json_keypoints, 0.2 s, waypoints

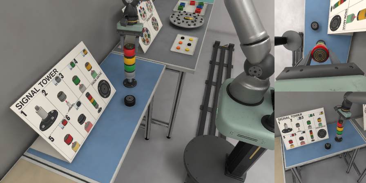R 600 57 216, -4 19 -98, 99 17 0, 54. Camera 282 805 736, 25 -67 -70, -93 -36 1
{"arm": {"points": [603.9, 34.6, 334.2, 562.9, 50.5, 216.5, 636.3, 63.3, 216.2]}}

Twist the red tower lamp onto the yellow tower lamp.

{"arm": {"points": [602.4, 34.1, 330.1, 565.6, 51.6, 212.2, 633.3, 62.1, 212.5]}}
